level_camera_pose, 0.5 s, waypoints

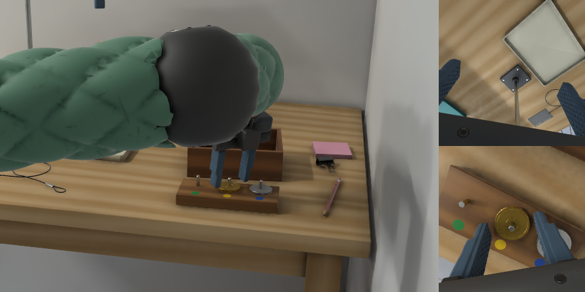R 36 491 1191, -9 98 15, 84 0 54, 49. L -267 248 1576, 0 100 0, 46 0 -89, 110. Camera 536, 1 34 94, 100 -3 0
R509623548491598515584500554049 L433562644500600500546500411110

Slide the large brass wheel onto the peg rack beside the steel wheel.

R510605545
